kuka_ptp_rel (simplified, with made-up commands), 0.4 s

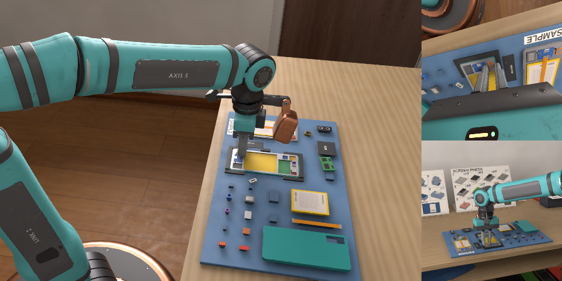R joints -38 -14 120 0 74 40, 405 273 27, 0 0 -100, 3 100 0, 14. Camera 400 -477 666, -8 77 -64, 99 11 2

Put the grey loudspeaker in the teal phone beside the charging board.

PTP_REL {A1 -0.02, A2 -0.05, A3 -0.22, A4 -0.01, A5 0.28, A6 0.02}
